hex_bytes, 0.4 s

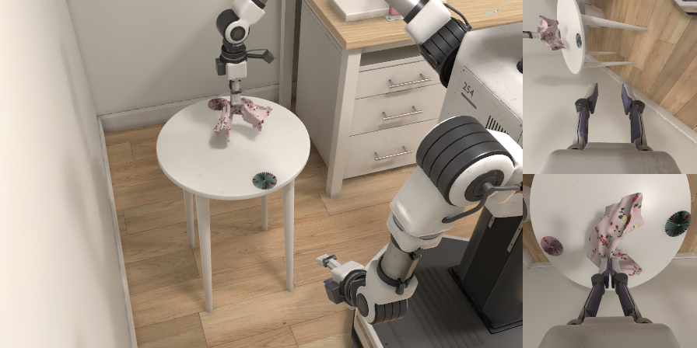R -70 893 1222, 0 100 0, 26 0 -97, 2. L 138 925 668, -30 62 72, 32 78 -54, 40. Camera 1662, 0 70 72, 100 0 0

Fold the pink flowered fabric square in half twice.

7B58977EE806809B08FC780080080080080080095C
